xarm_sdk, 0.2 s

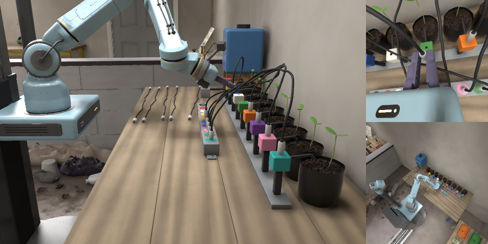R 671 -112 156, 88 -1 -47, -1 -100 1, 11. Base. Camera 529 -1087 359, 0 95 -31, 100 0 -1
arm.set_servo_cartesian([670.9, -111.5, 156.0, 179.4, -61.7, 0.2])
arm.set_gripper_position(133)
base.move(0.0, 0.0, 0.0)

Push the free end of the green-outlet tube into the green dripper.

arm.set_servo_cartesian([697.9, -111.5, 149.0, 179.3, -61.6, 0.3])
arm.set_gripper_position(6)
